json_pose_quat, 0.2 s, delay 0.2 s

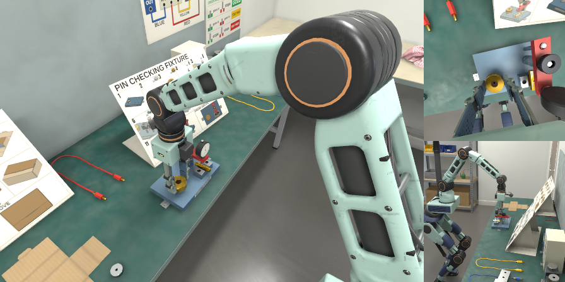R 524 -153 68, 1 0 -100, -1 -100 0, 47. Base. Camera 221 175 636, 37 -63 -68, -86 -51 1
{"arm": {"position": [0.524, -0.153, 0.068], "rotation": [0.001, 1.000, -0.003, 0.003], "gripper": 0.047}, "base": [0.000, 0.000, 0.000]}

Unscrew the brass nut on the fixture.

{"arm": {"position": [0.524, -0.152, 0.068], "rotation": [0.004, 0.892, 0.452, -0.001], "gripper": 0.037}}
